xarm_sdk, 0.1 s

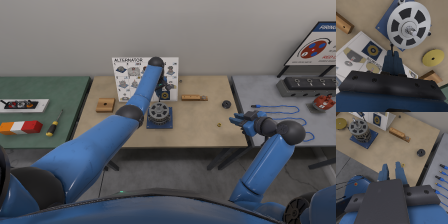R 457 -264 306, 60 38 -70, 65 -74 16, 20. L 678 106 169, 1 0 -100, -59 81 -1, 4. Base. Camera 100 5 888, 53 4 -84, 8 -100 0
right.set_servo_cartesian([457.2, -263.7, 305.9, 167.1, -43.9, 50.6])
right.set_gripper_position(184)
left.set_servo_cartesian([678.3, 106.0, 169.5, -179.6, 0.2, -143.7])
left.set_gripper_position(38)
base.move(0.0, 0.0, 0.0)

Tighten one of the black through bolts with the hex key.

right.set_servo_cartesian([456.8, -263.8, 306.1, 167.1, -43.9, 50.6])
left.set_servo_cartesian([678.0, 104.1, 169.1, -179.8, -0.3, -170.2])
left.set_gripper_position(1)
base.move(0.1, 0.0, 0.0)
